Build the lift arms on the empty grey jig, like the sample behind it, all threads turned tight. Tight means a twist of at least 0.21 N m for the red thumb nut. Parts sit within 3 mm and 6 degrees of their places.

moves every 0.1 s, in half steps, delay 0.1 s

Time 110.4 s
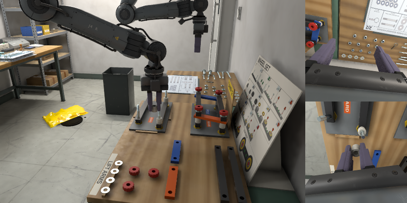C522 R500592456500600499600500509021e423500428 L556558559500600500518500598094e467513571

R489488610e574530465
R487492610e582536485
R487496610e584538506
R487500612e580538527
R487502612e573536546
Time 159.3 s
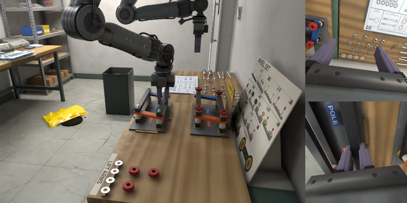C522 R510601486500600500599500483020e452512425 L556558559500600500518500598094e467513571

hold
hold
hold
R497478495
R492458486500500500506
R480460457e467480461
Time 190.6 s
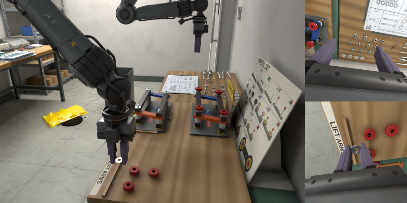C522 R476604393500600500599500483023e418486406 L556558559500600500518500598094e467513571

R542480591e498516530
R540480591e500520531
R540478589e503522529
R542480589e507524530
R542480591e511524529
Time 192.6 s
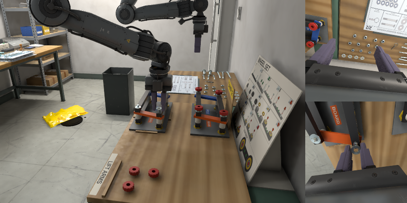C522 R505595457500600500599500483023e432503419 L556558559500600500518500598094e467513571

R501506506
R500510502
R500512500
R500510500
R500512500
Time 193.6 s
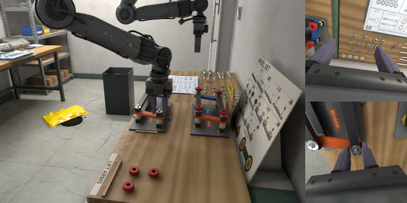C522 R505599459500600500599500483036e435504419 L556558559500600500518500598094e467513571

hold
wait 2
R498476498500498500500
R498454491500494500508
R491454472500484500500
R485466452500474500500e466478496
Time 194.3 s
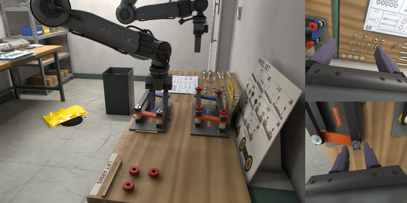C522 R505593457500600500599500487036e432503419 L556558559500600500518500598094e467513571

R481486441500468500500e474480487
R481504437500466500500e486482479
R483516438500464500500e496482467
R481518437500464500500e504480458
R481518437500464500500e507478451
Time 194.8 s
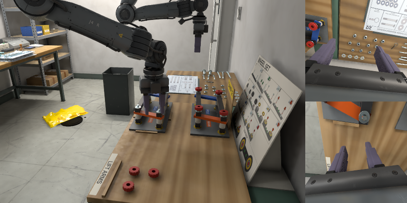C522 R500592441501600500598499518044e426497414 L556558559500600500518500598094e467513571

R481518437500466502500e510476447
R481518437500466500500
R483518438500466500500
R481520439500464500500
R481518439500464500500
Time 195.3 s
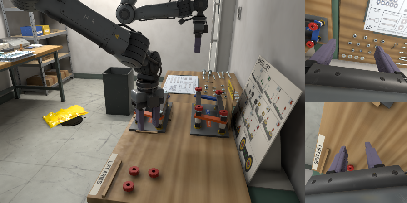C522 R495597424500600500587500550044e429490400 L556558559500600500518500598094e467513571

R479518437500464500500
R481518437500466500500
R483518440500466500500
R483518440500464500500
R481518437498464500500
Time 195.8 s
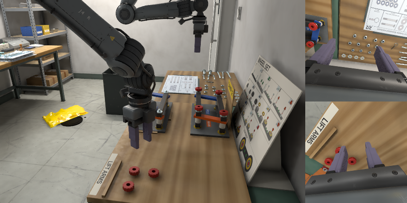C522 R490602407500600500565500576044e433483389 L556558559500600500518500598094e467513571

R481518439498466500500
R483514448500472500500
R487512461500478500500
R494506478500488500500
R499502494500496500500
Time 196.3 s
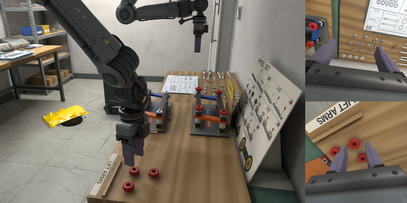C522 R485606393500600500542500591044e436478383 L556558558500600500518500598094e467513571

hold
hold
R498520500
R498542498
R500546498
R502538498
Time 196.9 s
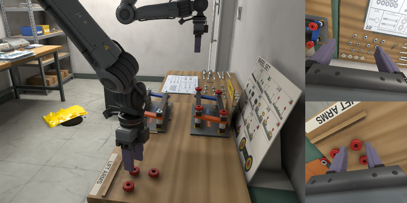C522 R485611393500600500542500591044e437481385 L556558559500600500518500598094e467513571

R500522500
hold
hold
R500500498500500502477
hold
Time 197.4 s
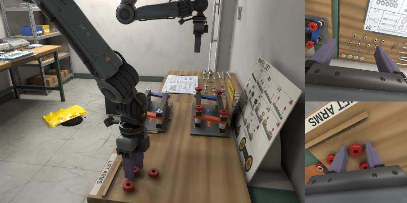C522 R485616392500600500542500591044e439486388 L556558559500600500518500598094e467513571

R500500500500500500500
hold
R500500500
hold
hold
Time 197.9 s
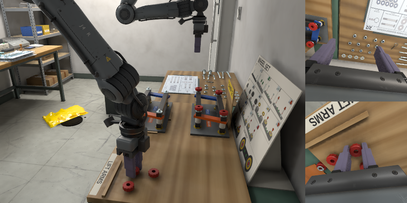C522 R485616392500600500542500591028e439486388 L556558559500600500518500598094e467513571

hold
hold
R500500500500500500490
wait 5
R500476502e497478483
R499448504
R500422510500494500500
R501410525500488500500
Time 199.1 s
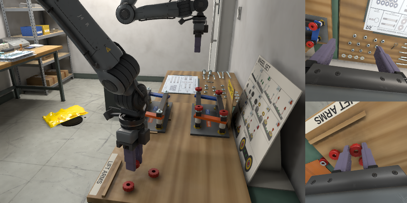C522 R485608393500600500541500591028e438481384 L556558559500600500518500598094e467513571

R503414547500482500500
R505426570502474500500
R506450585502466500500
R505472591500464500500
R507486593500464500500
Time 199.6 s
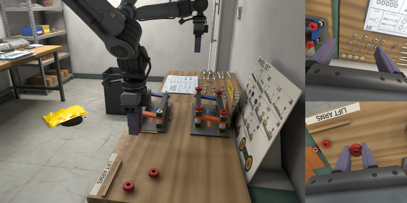C522 R487589410500600500519500598028e437469377 L556558558500600500518500598094e467513571

R507494593500464500500
R507500591500462500500
R505500593500462500500
R505500593500464500500
R507500593500464500500
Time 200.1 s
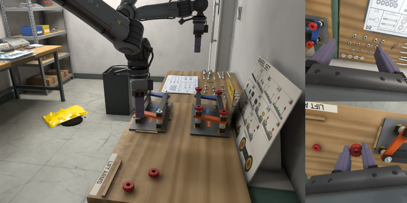C522 R488588438500600500480500598028e437483386 L556558559500600500518500598094e467513571

R507500591500464500500
R507500591502464500500
R505500591502464500500
R505500591500462500500
R505500591500462500500
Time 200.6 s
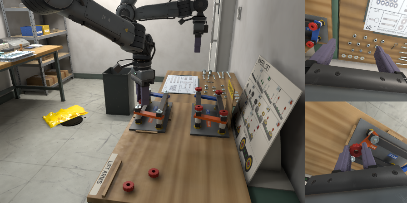C522 R490588463500600500447500585028e445495395 L556558559500600500518500598094e467513571

R507500593500464500500
R505500593500464500500
R505500593500464500500
R505500591500464500500
R507498591502464500500
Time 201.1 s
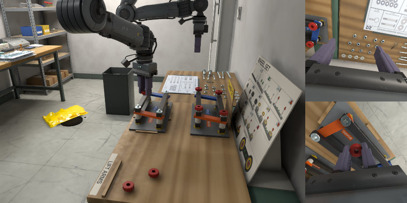C522 R491588486500600499424501564028e457505405 L556558559500600500518500598094e467513571

R507498591502464500500
R505500593500464500500
R505500593500464500500
R507500593500464500500
R505502591500464502500
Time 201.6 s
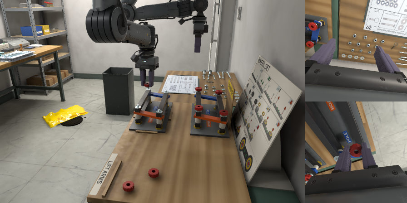C522 R493588514500600500405501531028e470515429 L556558559500600500518500598094e467513571

R504506584500466502500
R504516564500474500500
R503522537500484498500
R501516515502492500500
hold
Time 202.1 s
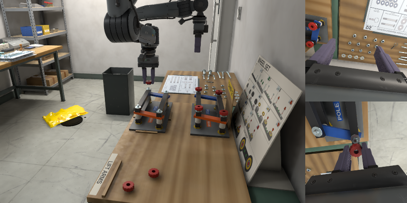C522 R494592528500600499401501510028e476517443 L556558559500600500518500598094e467513571

hold
hold
R500500492
R499502485
R497504483
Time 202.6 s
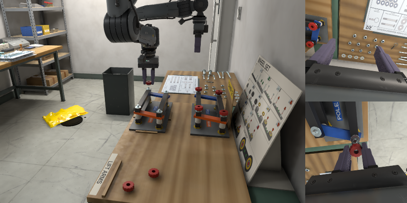C522 R494592527500600500401500510028e476517442 L556558559500600500518500598094e467513571

R499502485
R500500490
R500502492
R499508496
R500510500
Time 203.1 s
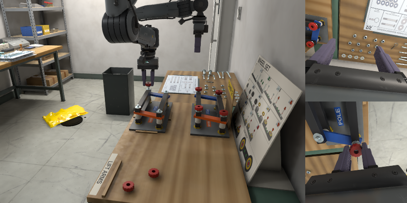C522 R494593524500600500401500510028e475517439 L556558559500600500518500598094e467513571

R502510500
R500508500500506500500
R500504500500534500500
R500502500500566500500
R500502500500586500500
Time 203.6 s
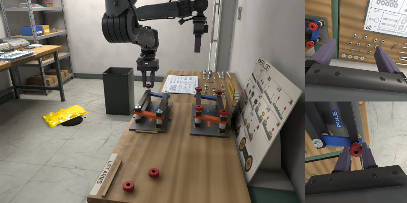C522 R494594524500600500404500527028e475517440 L556558559500600500518500598094e467513571

R500502500500596498500
R500502500500602498500
R500502500500602500500
R500502500500602500500e482502507
R500502500500602500500
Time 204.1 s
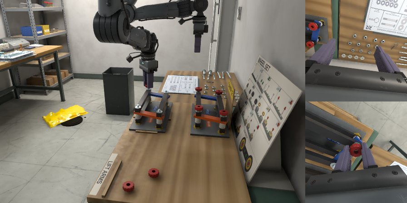C522 R494595524500600500462500593028e469517440 L556558559500600500518500598094e467513571

R500502500500602500500
R500502500500602498500
R500502500500602498500
R502502500500602500500
R502502500500600500500
